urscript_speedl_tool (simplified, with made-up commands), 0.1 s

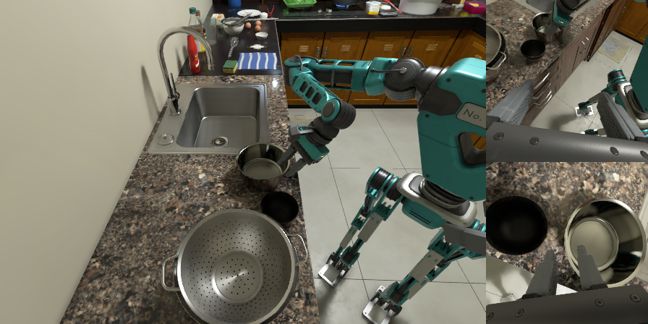R 112 528 496, -50 86 0, -51 -29 81, 32. L 359 359 210, -36 63 69, 90 4 43, 94. Camera 639, -2 71 70, 100 3 0

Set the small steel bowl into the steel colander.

right: speedl(in_tool([-0.003, 0.000, -0.002, 0.03, 0.01, -0.07]), a=5)
right: rq_move(169)
left: speedl(in_tool([0.000, 0.000, 0.000, 0.00, 0.00, 0.00]), a=5)
left: rq_move(0)
